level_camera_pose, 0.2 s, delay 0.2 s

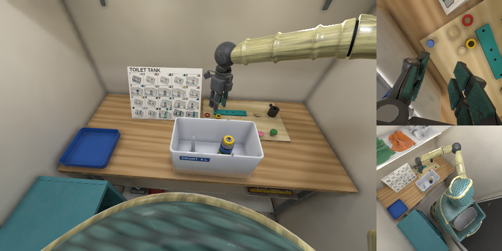R 141 490 569, 0 100 -1, 78 0 62, 42. Base. Camera 702, 0 75 66, 100 0 0
R535623392500600499578500562042 B500500500

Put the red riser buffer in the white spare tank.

R533632405500600500556500583042
